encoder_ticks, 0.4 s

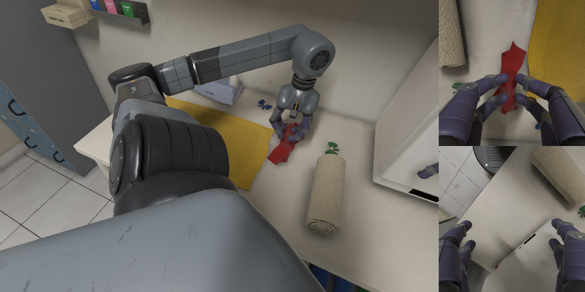R joints 92 13 -83 91 92 -97 -12, 608 105 198, 0 0 -100, 0 100 0, 151, tips 22 -87 176, 22 87 176, -22 87 176, -22 -87 176. L joints -30 69 36 108 -106 99 143, 454 495 79, 1 0 -100, -74 67 0, 12, tips 22 15 176, 22 -16 176, -22 -16 176, -22 16 176. Torso joints 664. Head 71 49. Camera 75 74 602, 21 62 -75, 95 -32 0
3090,2199,1105,3078,3091,939,1907,151,22,-87,176,22,87,176,-22,87,176,-22,-87,176,1704,2831,2458,3279,837,3172,3676,12,22,15,176,22,-16,176,-22,-16,176,-22,16,176,664,2859,2604

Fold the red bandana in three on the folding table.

3090,2199,1105,3079,3090,939,1907,151,22,-87,176,22,87,176,-22,87,176,-22,-87,176,1670,2786,2436,3322,797,3143,3682,0,22,4,171,22,-3,171,-22,-3,171,-22,3,171,664,2859,2604
